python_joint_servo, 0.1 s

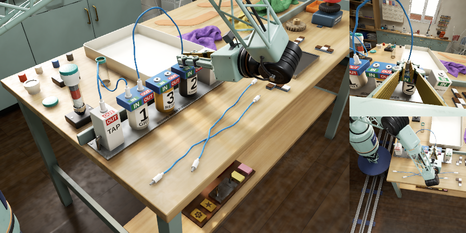R joints 34 59 84 53 96 30, 775 -174 161, -1 96 -28, 100 1 1, 12. Torso joints 102. Camera 98 -810 641, 55 57 -61, 69 -72 -5
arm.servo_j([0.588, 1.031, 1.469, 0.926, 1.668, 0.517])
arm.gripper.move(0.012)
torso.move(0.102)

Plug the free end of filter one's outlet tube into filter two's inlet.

arm.servo_j([0.587, 1.040, 1.469, 0.921, 1.653, 0.512])
arm.gripper.move(0.007)
